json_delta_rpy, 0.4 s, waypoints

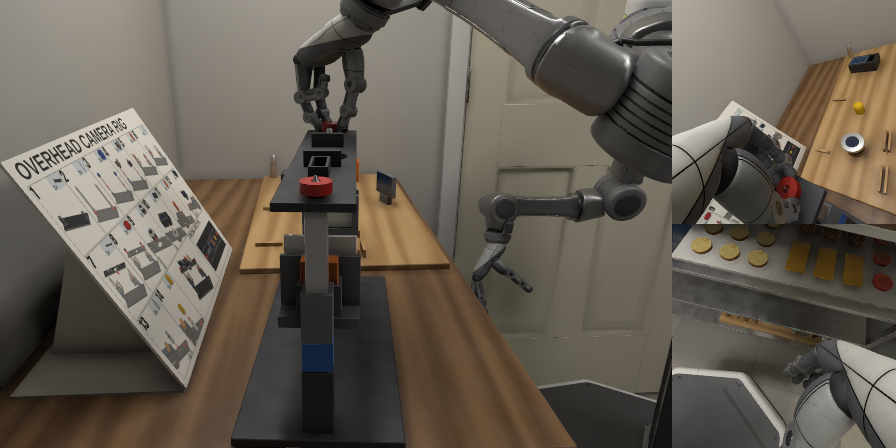R 299 -20 556, -62 1 -78, 73 36 -58, 104, tips 9 -10 133, 25 112 135, 7 113 135, -11 113 131. L 430 574 1064, 0 0 -100, -100 7 0, 19, tips 16 -32 134, 26 -67 135, 6 -67 135, -11 -44 69. Base. Camera 7 1220 1177, 51 -79 -33, -84 -54 0

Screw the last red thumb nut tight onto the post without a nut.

{"right": {"position": {"x": 0.1, "y": -0.1, "z": -0.1}, "thumb": {"thumb_x": 0.0, "thumb_y": 0.1, "thumb_z": 0.0}, "index": {"index_x": 0.0, "index_y": -0.1, "index_z": 0.0}, "ring": {"ring_x": 0.0, "ring_y": -0.1, "ring_z": 0.0}}, "left": {"position": {"x": -0.7, "y": -0.5, "z": -0.1}, "rotation": {"roll": -0.1, "pitch": 0.1, "yaw": -9.1}, "grip": 0.04, "thumb": {"thumb_x": 3.0, "thumb_y": -33.1, "thumb_z": -12.9}, "index": {"index_x": -4.0, "index_y": 18.0, "index_z": -6.0}, "middle": {"middle_x": 0.0, "middle_y": 17.0, "middle_z": -7.0}, "ring": {"ring_x": 0.0, "ring_y": 0.0, "ring_z": -4.9}}, "base": {"forward": 0.0, "left": 0.1, "turn_left": 0.0}}
